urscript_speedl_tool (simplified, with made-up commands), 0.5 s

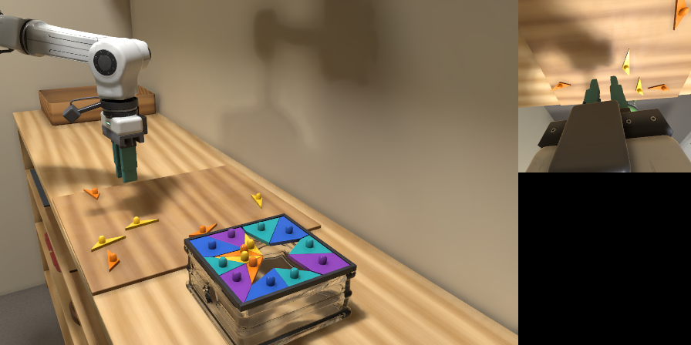R -261 339 845, 0 100 0, 60 0 -80, 22. Base. Camera 440, 1 37 93, 100 -2 0

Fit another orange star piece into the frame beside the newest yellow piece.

speedl(in_tool([-0.039, -0.223, 0.070, 0.01, 0.00, 0.04]), a=5)
rq_move(194)
set_base([0.000, 0.000, 0.000])
